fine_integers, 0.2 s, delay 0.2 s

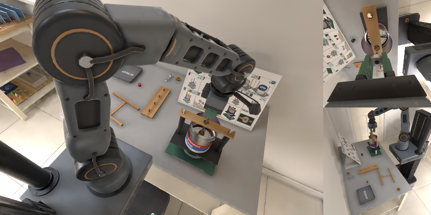R 346 -234 311, 0 0 -100, -100 3 0, 25. Base. Camera -36 -217 741, 57 25 -78, 45 -89 5
34643,-23363,31070,-21920,22485,49,2539,0,0,0

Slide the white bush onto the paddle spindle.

34633,-23361,30107,-21915,22486,45,91,-1,-3,-5
